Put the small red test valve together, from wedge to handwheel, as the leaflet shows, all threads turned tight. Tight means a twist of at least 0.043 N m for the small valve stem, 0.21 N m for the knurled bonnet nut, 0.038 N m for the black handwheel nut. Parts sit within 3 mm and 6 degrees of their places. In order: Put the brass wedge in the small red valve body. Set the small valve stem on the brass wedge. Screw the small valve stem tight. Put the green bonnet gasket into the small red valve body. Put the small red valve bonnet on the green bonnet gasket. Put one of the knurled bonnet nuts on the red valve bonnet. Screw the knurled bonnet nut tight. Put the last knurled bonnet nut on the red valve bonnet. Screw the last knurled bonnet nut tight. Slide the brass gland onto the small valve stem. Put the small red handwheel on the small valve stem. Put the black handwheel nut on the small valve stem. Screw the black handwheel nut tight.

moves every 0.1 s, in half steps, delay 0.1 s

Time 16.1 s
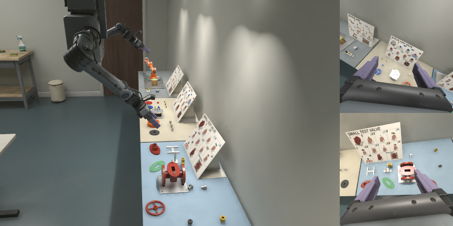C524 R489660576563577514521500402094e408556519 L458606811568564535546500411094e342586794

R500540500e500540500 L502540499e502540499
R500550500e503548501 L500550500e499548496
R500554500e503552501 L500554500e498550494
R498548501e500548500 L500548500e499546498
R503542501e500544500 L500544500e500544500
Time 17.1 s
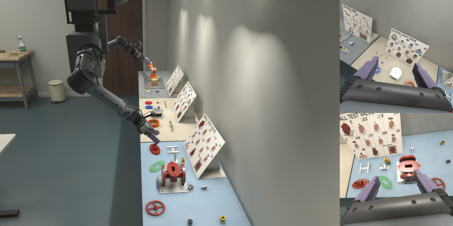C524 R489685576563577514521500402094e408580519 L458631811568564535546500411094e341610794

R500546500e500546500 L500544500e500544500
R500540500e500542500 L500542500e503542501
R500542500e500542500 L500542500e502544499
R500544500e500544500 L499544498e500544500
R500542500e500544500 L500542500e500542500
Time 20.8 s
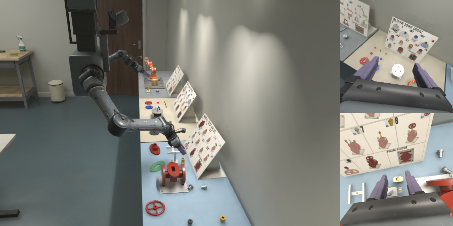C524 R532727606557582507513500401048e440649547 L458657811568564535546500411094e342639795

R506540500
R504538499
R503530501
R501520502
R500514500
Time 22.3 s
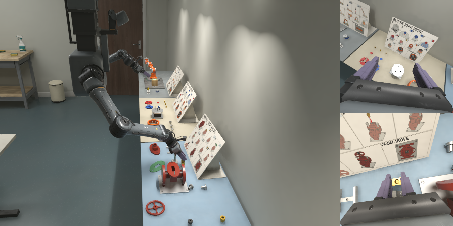C524 R534739606557582506510500401026e441654552 L458657811568564535545500411094e342639795

R502500499
hold
L500500500
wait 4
R500476500
R499450498
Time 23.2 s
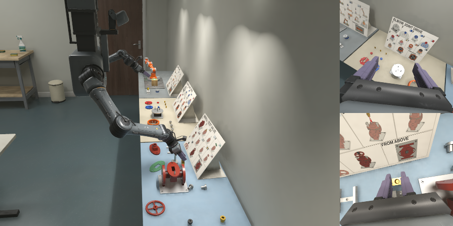C524 R534739606557582506510500401026e441654552 L458657811568564535545500411094e342639794

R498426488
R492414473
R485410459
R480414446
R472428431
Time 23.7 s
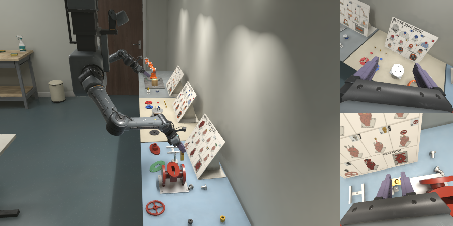C524 R531718599557582506510500401026e439645543 L458657811568564535545500411094e342639794

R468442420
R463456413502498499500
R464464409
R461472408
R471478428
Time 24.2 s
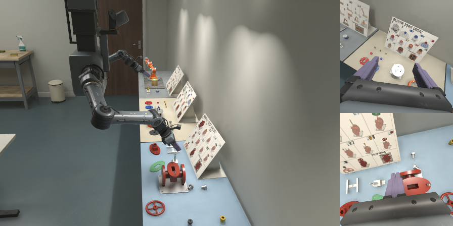C524 R521704576558582507511500401000e425628528 L458657811569564535545500411094e342639794

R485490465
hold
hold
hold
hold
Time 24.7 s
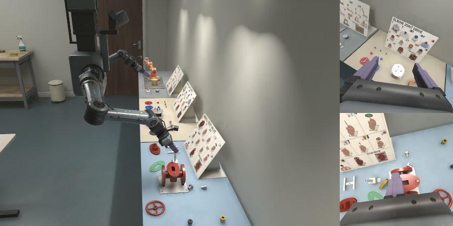C524 R518702569557582507511501401000e419621524 L458657811568564535545500411094e342639794

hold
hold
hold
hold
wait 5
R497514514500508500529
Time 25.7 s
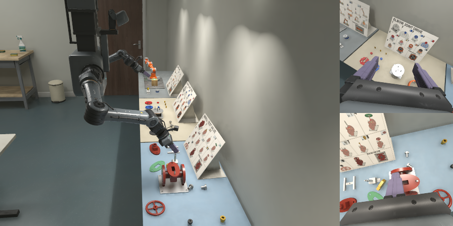C524 R518702569557582507511500401000e419621524 L458657811568564535545500411094e342639794

R493530528499518503500
R490538547499526503500
R490538559498532501500
R487532567498534501500
R487524569497534499500
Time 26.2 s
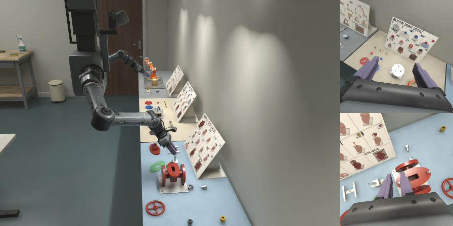C524 R516711580556583494489500401029e425631529 L458658811568564535546500411094e342639795

R489530562497534497500
R491546550496536495500
R491562538498536494500
R492570531497534493500
R493568522497530493500
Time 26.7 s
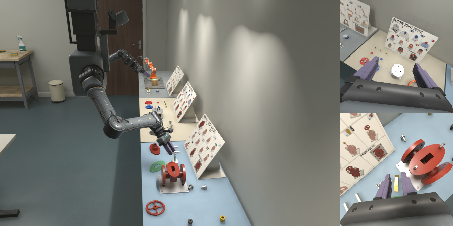C524 R513723595554580473457499410029e435650544 L458657811568564535546500411094e342639795

R496558517497524493500
R497540510498516494500
R498524507499510496500
hold
hold
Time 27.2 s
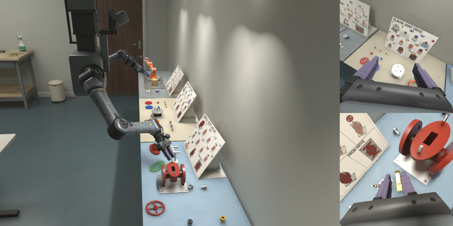C524 R512735598552576462441500419029e438658554 L458657811568564535546500411094e342639795

hold
R500500500
R500504500
R503520497500502500500
R507536495
R507542495501502502500
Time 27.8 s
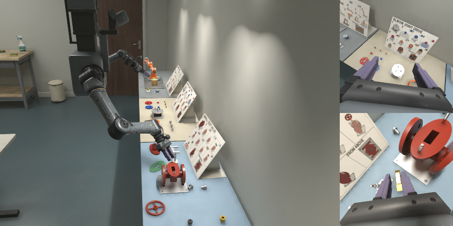C524 R513737598552576462441500419029e439657554 L458657811568564535545500411094e342639794

R506542493
R504542494
R505536496
R506528498502502499500
R503520497
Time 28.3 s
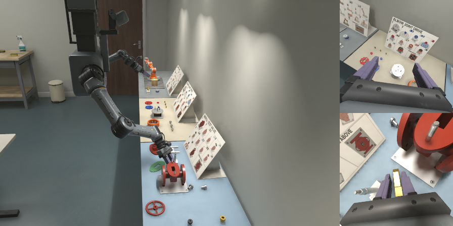C524 R514748597551577462440500420029e443657558 L458657811568564535546500411094e342639794

R501514497500500500500
R502508499
hold
hold
R500500500500500500471
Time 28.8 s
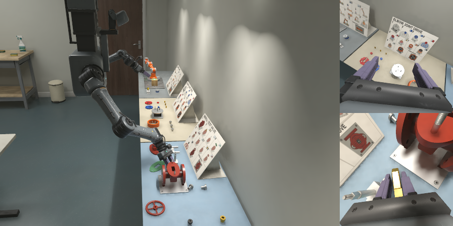C524 R515752596551577461440500420029e443658559 L458657811568564535545500411094e342639794

hold
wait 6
R500500500500500500510
R500500500500500500508
hold
hold
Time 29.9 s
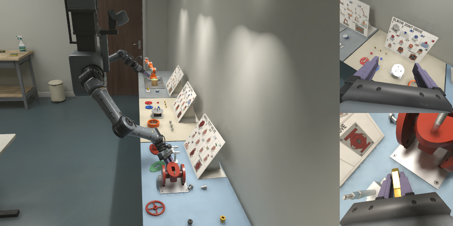C524 R515752596551577461440500420022e443658559 L458657811568564535545500411094e342639794

hold
hold
R498492501
R497476503
R495466504
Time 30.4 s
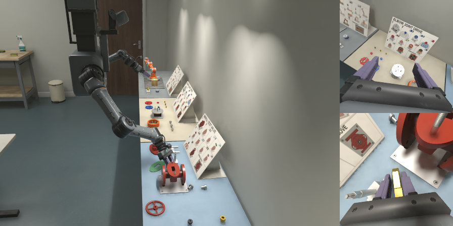C524 R515750596551577461440500420030e443658559 L458657811568564535545500411094e342639794

R493462505500498500500
R491456505
R491450505500498500500
R493456505
R497470503497498499500
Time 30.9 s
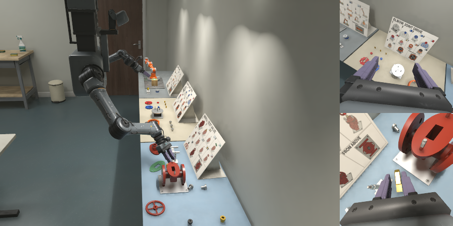C524 R513738598552577463441500419030e440657555 L458657811568564535545500411094e342639794

R499484503
R500494500500500500500
R500498500
hold
hold
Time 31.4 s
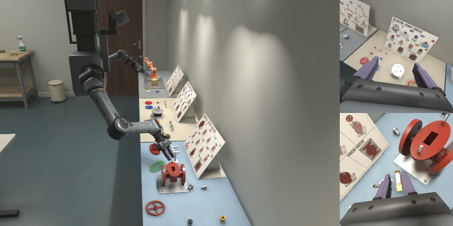C524 R512735598552576462442500419030e438657554 L458658811568564535545500411094e342639794

hold
R503526497500502500500
R507548495500506500500
R509552495
R507546495
R505538496
